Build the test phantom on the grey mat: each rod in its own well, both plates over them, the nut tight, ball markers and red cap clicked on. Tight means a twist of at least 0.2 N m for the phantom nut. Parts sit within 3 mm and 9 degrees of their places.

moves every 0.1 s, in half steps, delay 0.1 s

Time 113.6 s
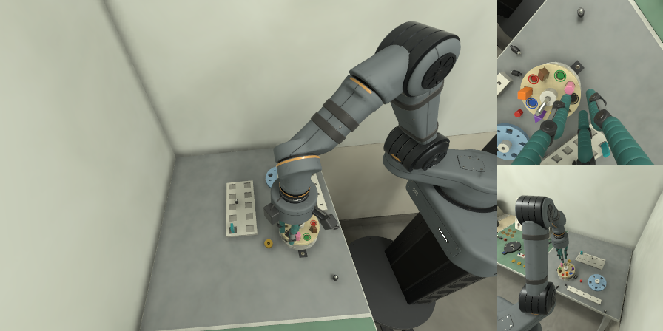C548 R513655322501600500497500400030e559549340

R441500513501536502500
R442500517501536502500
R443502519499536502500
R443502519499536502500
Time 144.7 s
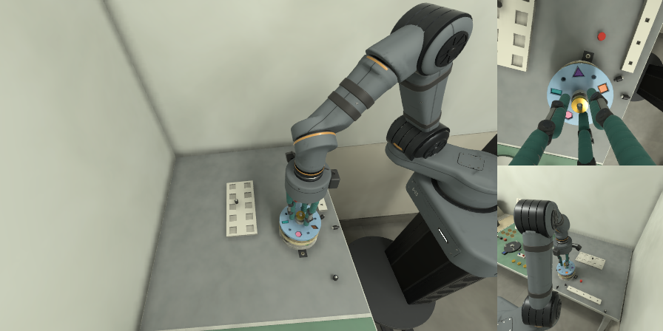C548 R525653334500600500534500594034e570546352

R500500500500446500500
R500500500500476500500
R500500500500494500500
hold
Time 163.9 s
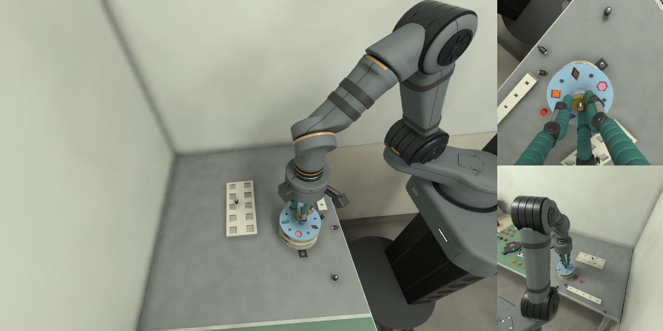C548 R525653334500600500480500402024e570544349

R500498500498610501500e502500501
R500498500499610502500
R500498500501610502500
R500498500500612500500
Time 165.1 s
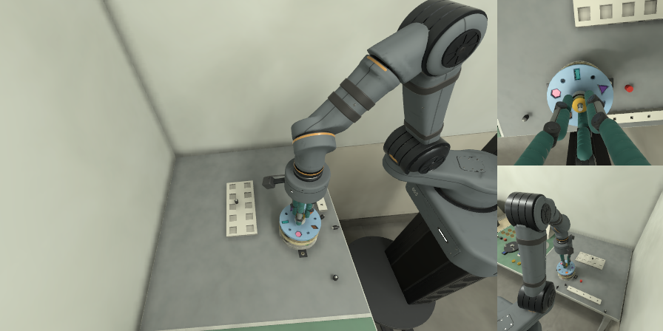C548 R525653334500600500449500586024e570542345

R502496499500542500500
hold
hold
hold
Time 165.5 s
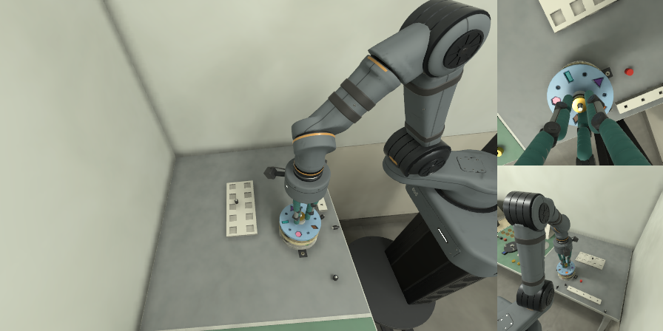C548 R525653334500600500466500594023e570542345

R502496499500500500510
hold
hold
hold
hold
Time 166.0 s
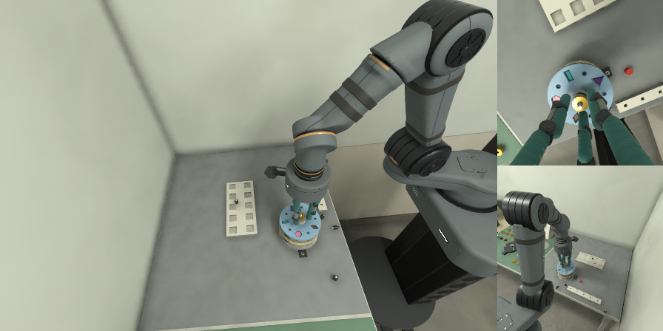C548 R525652334500600500466500594034e570542345

R500502500
R500500500500484500500
R500500500500458500500
R500500500500430500500
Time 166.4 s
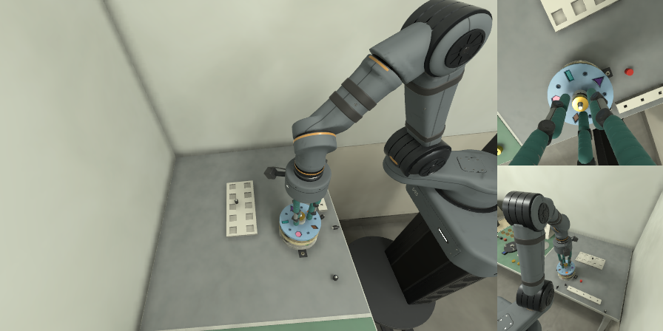C548 R525652334500600500458500591034e570542345

R500500500500408500500
R500500500500396500500
R500500500500392500500
R500500500500390500500
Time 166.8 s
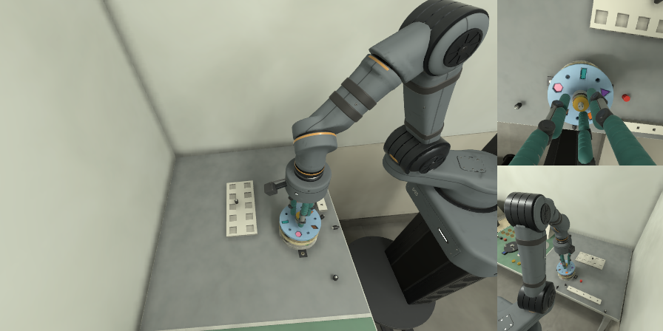C548 R525652334500600500410500543034e570543347

R500500500500388500500
R500500500500388500500
R500500500500390500500
R500500500500392500500
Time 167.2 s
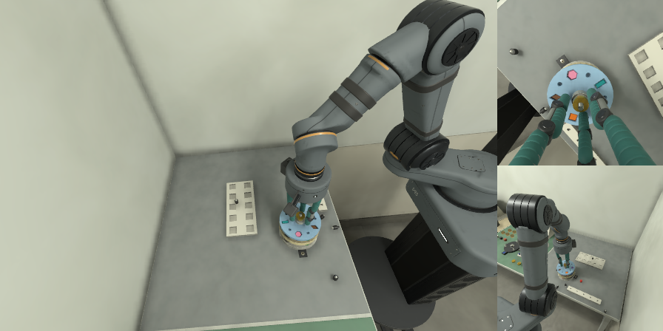C548 R525652334500600500407500463034e570543348

R500500500500390500500
R500500500502390499500
R500500500501390498500
R500500500499390498500
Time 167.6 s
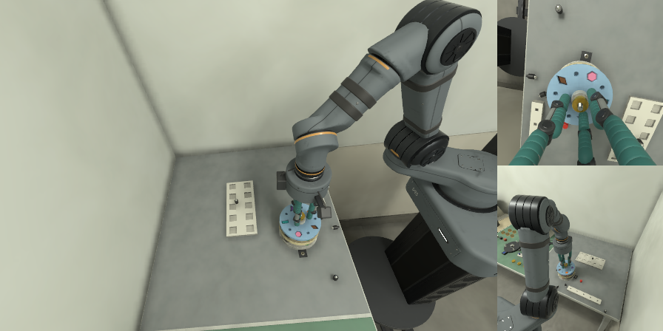C548 R525652334500600501463500407034e570544349

R500500500500388500500
R500500500500388500500
R500500500500392500500
R498500501499390498500
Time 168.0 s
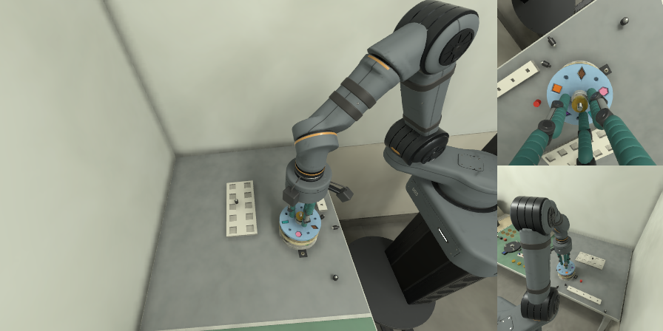C548 R526652334500600500543500410034e570544350

R498500501500390500500
R500500500500390500500
R502500499502390499500
R500500500502390499500
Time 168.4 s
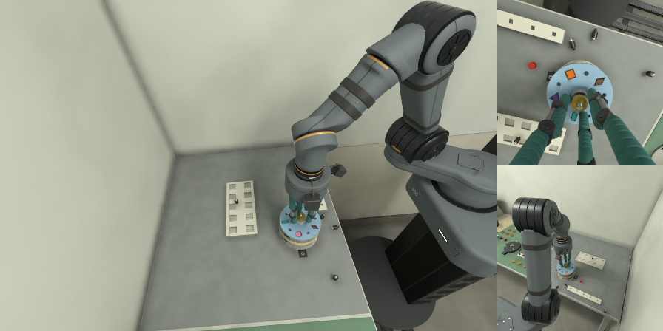C548 R525652334500600500595500470034e570545351

R500500500500390500500
R500500500500390500500
R500500500502390499500
R500500500502390499500
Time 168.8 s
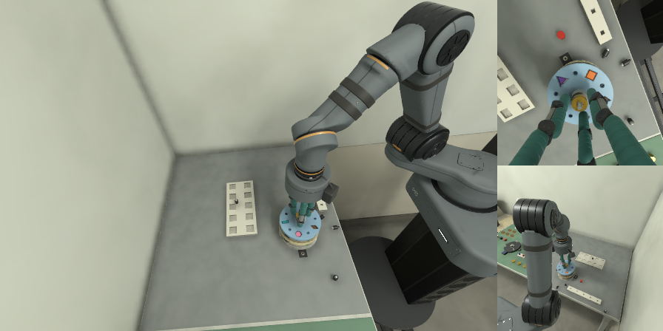C548 R525652334500600500587500549034e571545352

R500500500500392500500
R501500502500400500500
R500500500500416500500
R499500498500444500500
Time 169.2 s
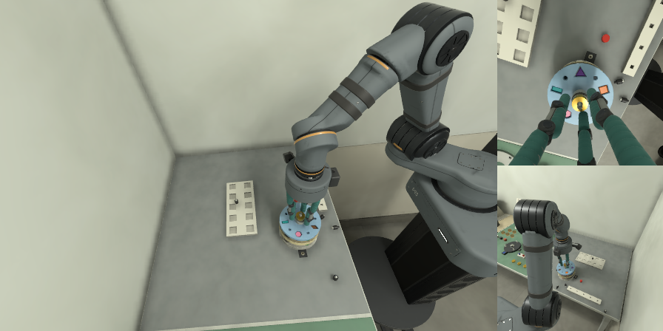C548 R526652334500600500528500596034e571545352

R500500500500476500500
hold
hold
R500500500500500500482
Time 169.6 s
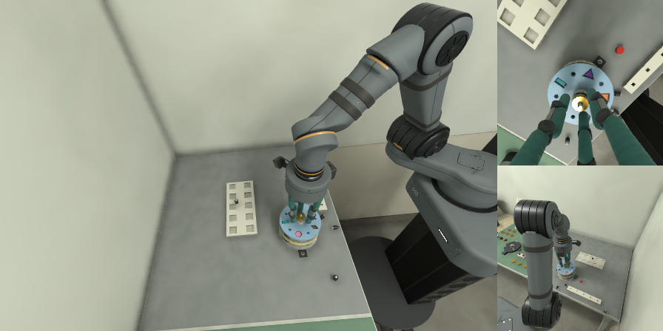C548 R525652334500600500511500599034e571545352

hold
hold
hold
hold
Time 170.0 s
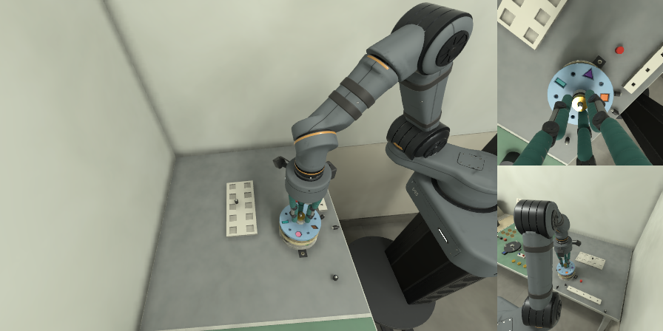C548 R525652334500600500511500599025e571545352

hold
hold
hold
R500500500500516500500
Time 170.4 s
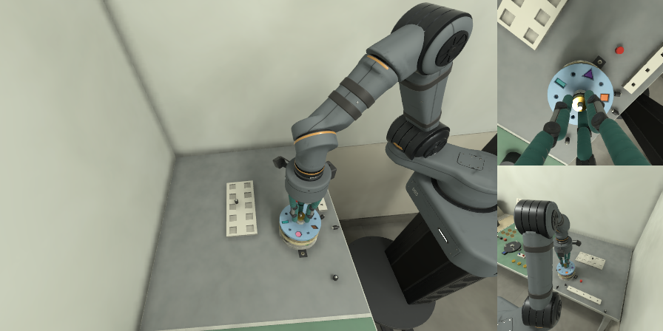C548 R525652334500600500511500599024e571545352

R500500500500540500500
R500500500500568500500e499504502
R500500500500592500500
R500500500500604500500
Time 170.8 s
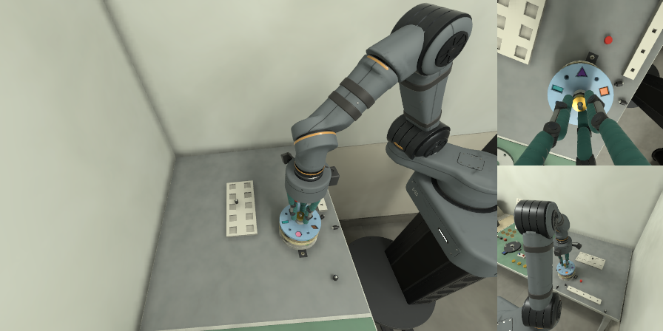C548 R525652334500600500555500584024e571546352

R500500500500608500500
R500500500498608501500
R502500499498608501500
R502500499500608500500
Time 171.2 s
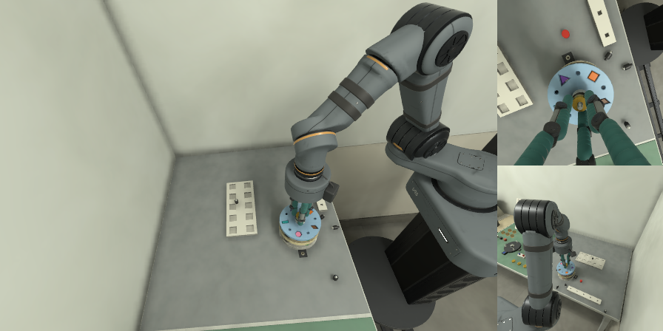C548 R525653334500600500598500519024e571545352

R502500499500608500500
R502500499500610500500
R502500499498610501500
R502500499498608501500
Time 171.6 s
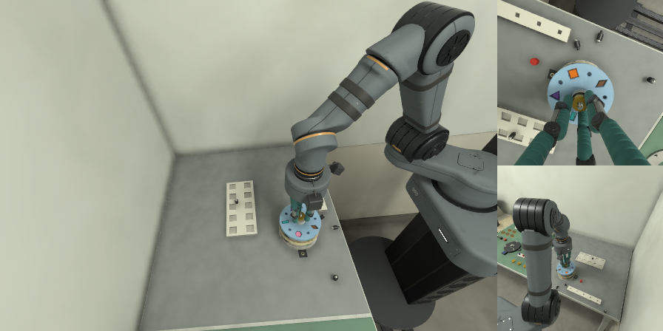C548 R525653334500600500581501442024e570545351

R502500499498610501500
R501500498499612498500
R501500498499610498500e498502501
R499500498498610501500
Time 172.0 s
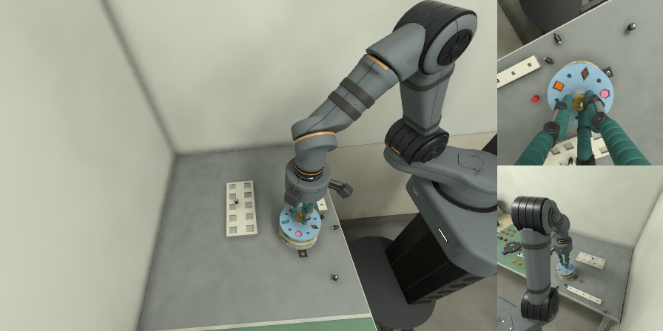C548 R525653334501600501515501401024e570544350

R499500498499610502500
R500498500500612500500
R501498498499612498500
R501498498500602500500
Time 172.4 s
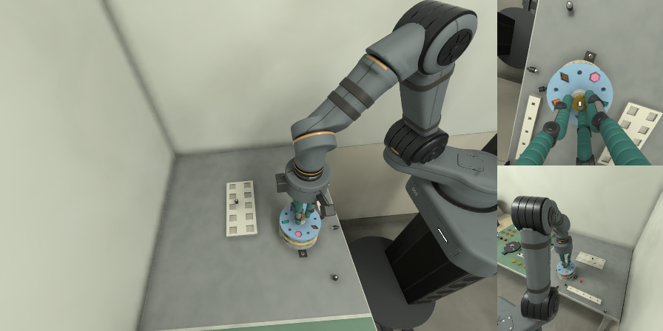C548 R525653334500600500440500420025e570544350

R499498498501588502500
R500500500500558500500
R502500499500528500500
hold
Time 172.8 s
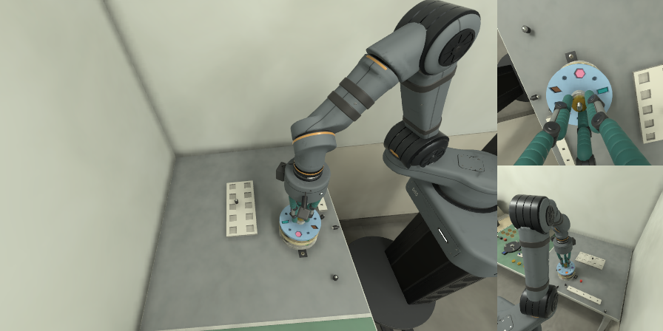C548 R525653334500600500412500453024e570543349

hold
R502500499500502500510
R502500499500502500509
hold
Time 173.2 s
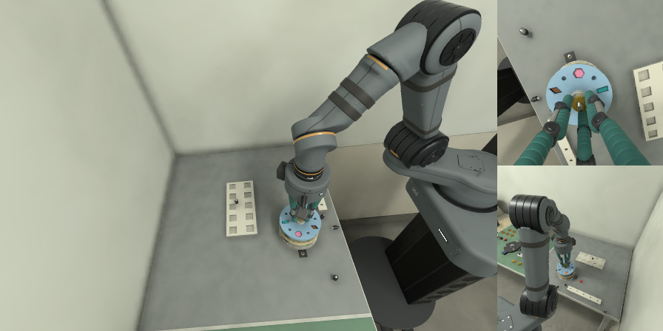C548 R525653334500600500411500454029e570543349

hold
R500496500
R501486498
R508476493500498500500
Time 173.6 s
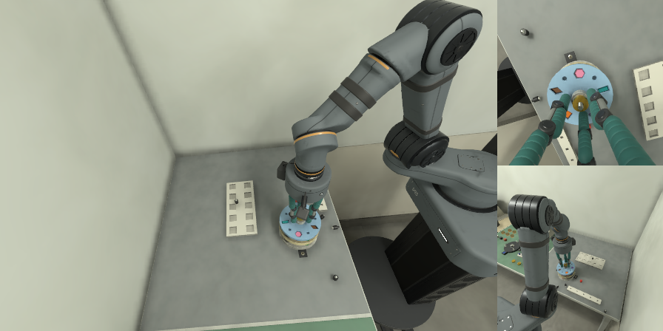C548 R526651333500600500411500455033e571543349

R524480474
R542494450500496500497
R549510425500496500500
R549522411499496498500
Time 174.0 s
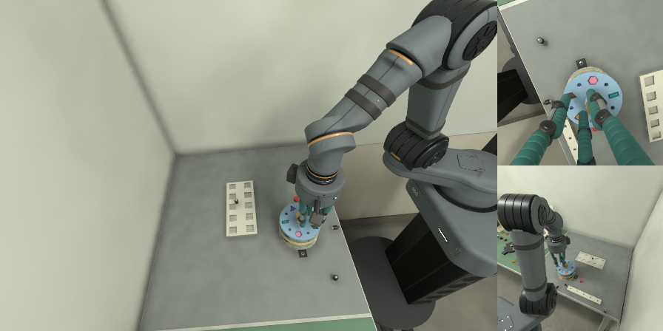C548 R533650324499600500412499453030e576541345

R545534406499496498500
R540542407500494500500
R533550413500494500500
R528554425498496499500
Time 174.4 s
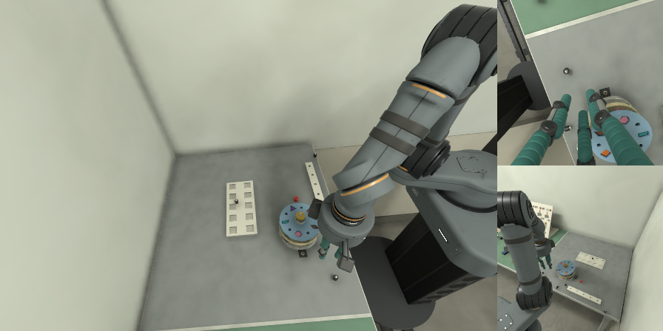C548 R542658305500600501414500449030e573543331

R519550451
R509540474498498501500
R502522493498498501500
R502508499
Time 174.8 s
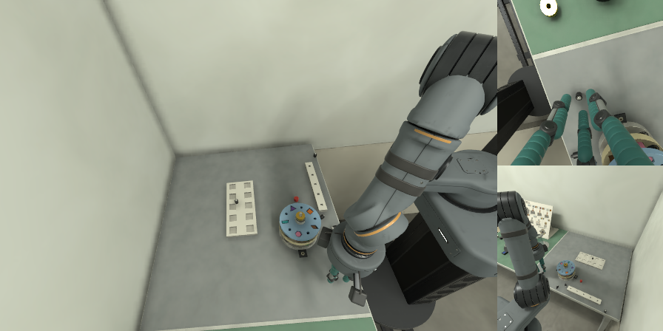C548 R545667297500600501415500448030e569546322

hold
hold
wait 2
R498500501
R498502499
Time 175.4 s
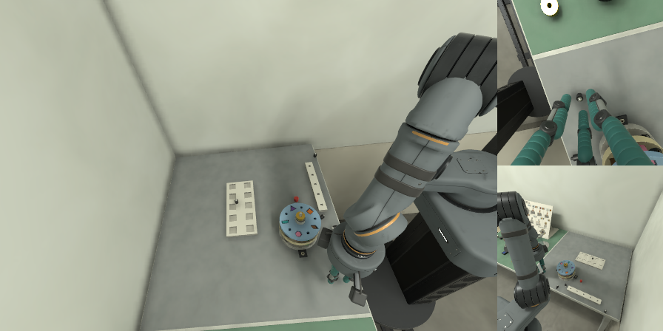C548 R545667298500600500415500448030e569546323

hold
hold
hold
R503516503
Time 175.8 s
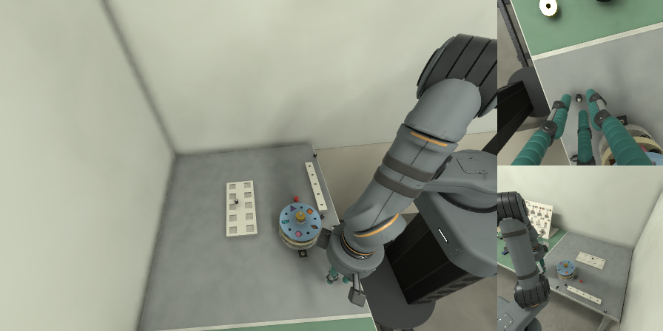C548 R545667297500600500415500448030e569546322

R503530503
R502532501
R500524500
R501512502
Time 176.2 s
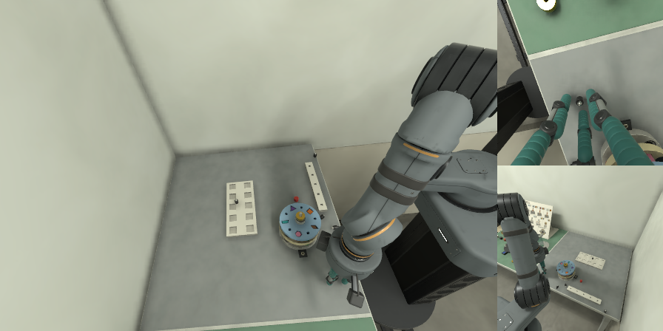C548 R545673298500600500415500448030e566549319

R501504502
hold
R500500500500500500477
hold
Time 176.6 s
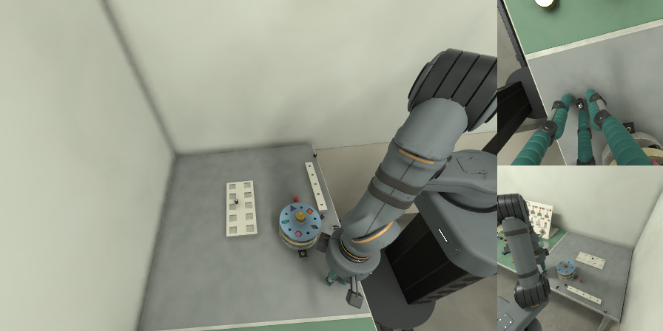C548 R545674298500600500415500448030e566549319

hold
hold
hold
hold
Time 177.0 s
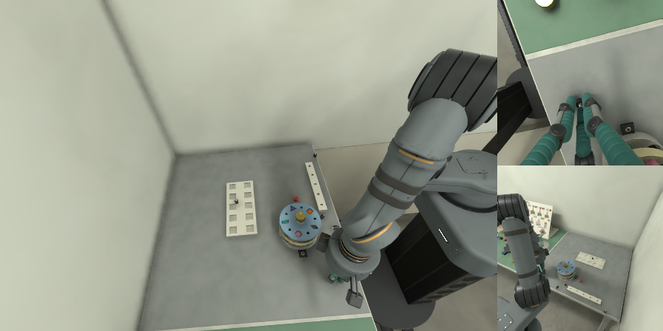C548 R545674298500600500415500448012e566549319

hold
hold
R500496500
R499478502500498500500
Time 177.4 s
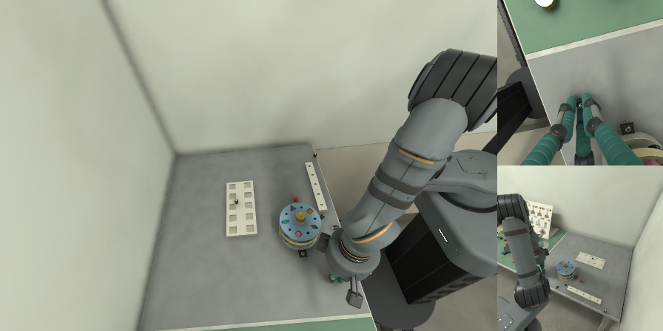C548 R545674298500600500415500448012e566549319

R494456508500496500500
R483438528500494500500
R473430550500492500500
R461434566502492499500
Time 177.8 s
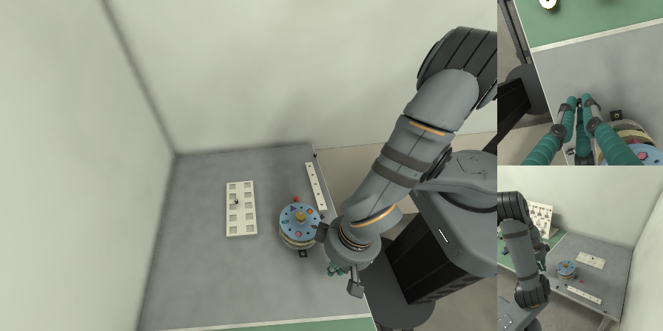C548 R542661303499600499417499444012e572544330

R455444574502490499500
R453460576502490499500
R455472574502492499500
R467492558502494499500
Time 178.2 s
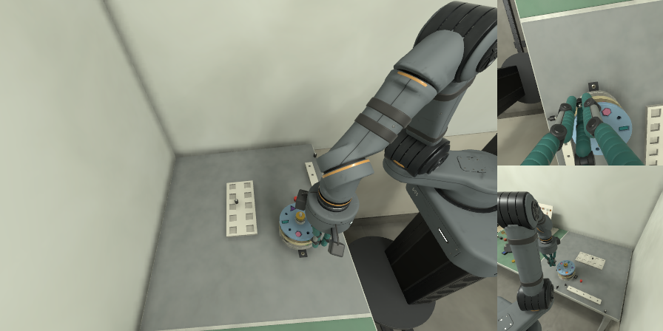C548 R532652319500600499421500439012e573542341

R479506535
R490508515501498502500
hold
hold
